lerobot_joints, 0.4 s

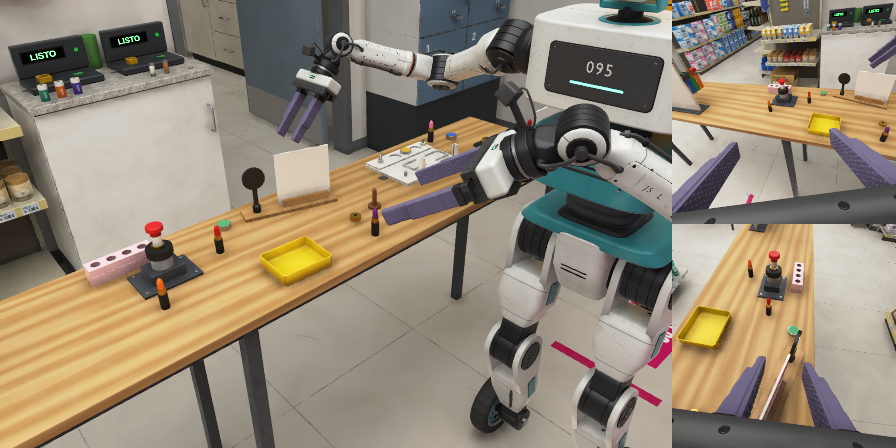R joints -42 56 66 96 -96 71 -26, 369 -654 1006, 67 -1 -74, -2 -100 0, 52. L joints 64 23 -46 93 78 -63 165, 574 -57 1130, 32 -80 -50, -93 -37 0, 128. Torso joints 404. Base. Camera 1142 452 1531, -55 -66 -51, -76 65 -4
{"right_j1.pos": -41.8, "right_j2.pos": 55.5, "right_j3.pos": 66.3, "right_j4.pos": 96.3, "right_j5.pos": -96.2, "right_j6.pos": 71.5, "right_j7.pos": -25.6, "right_grip.pos": 41, "left_j1.pos": 63.7, "left_j2.pos": 22.7, "left_j3.pos": -45.9, "left_j4.pos": 92.6, "left_j5.pos": 78.1, "left_j6.pos": -63.0, "left_j7.pos": 165.2, "left_grip.pos": 100, "t1.pos": 404.3, "forward.pos": 0.0, "left.pos": 0.0, "turn_left.pos": 0.0}

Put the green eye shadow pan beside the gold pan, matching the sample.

{"right_j1.pos": -41.9, "right_j2.pos": 55.4, "right_j3.pos": 66.4, "right_j4.pos": 96.4, "right_j5.pos": -96.2, "right_j6.pos": 71.5, "right_j7.pos": -25.6, "right_grip.pos": 41, "left_j1.pos": 63.6, "left_j2.pos": 22.7, "left_j3.pos": -45.9, "left_j4.pos": 92.8, "left_j5.pos": 78.1, "left_j6.pos": -62.9, "left_j7.pos": 165.3, "left_grip.pos": 100, "t1.pos": 404.3, "forward.pos": 104.2, "left.pos": 1.0, "turn_left.pos": 0.2}
